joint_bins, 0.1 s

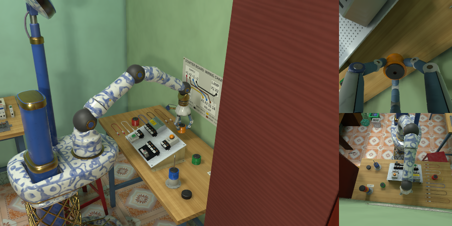R joints -5 54 -15 67 14 60 -21, 651 -27 879, 1 0 -100, 98 18 1, 43, tips 0 -30 145, 25 14 145, -26 14 145. Torso joints 534. Base. Camera -466 -1269 1862, 56 68 -47, 79 -61 4

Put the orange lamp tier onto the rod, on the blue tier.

129 122 128 129 127 133 128 50 128 128 128 128 128 128 128 128 128 128 128 128 128
